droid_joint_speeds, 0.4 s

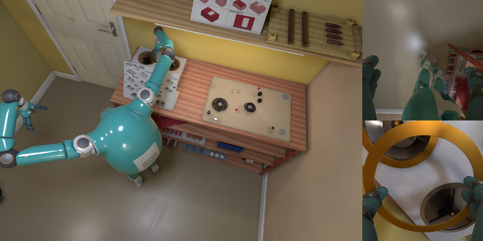R joints 107 96 -123 59 -59 76 68, 390 -675 994, 0 0 -100, 4 100 0, 116, tips 0 -64 147, 12 69 146, -12 69 146. L joints 113 92 -70 109 -60 109 -14, 357 320 1198, 0 0 -100, 47 -88 0, 126, tips 0 75 145, 12 -74 147, -12 -74 147. Torso joints 480. Base. Camera -620 177 2313, 30 -35 -89, -72 -70 3

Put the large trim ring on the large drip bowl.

[0.00, 0.01, 0.00, 0.00, 0.00, 0.00, 0.00, 0.00, 0.000, 0.000, 0.000, 0.000, 0.003, -0.003, 0.000, 0.000, 0.000, 0.00, 0.00, 0.00, 0.01, 0.00, 0.00, 0.01, 0.00, 0.000, 0.000, 0.000, 0.000, 0.000, 0.000, 0.000, 0.000, 0.000, 0.000, 0.035, 0.022, 0.068]
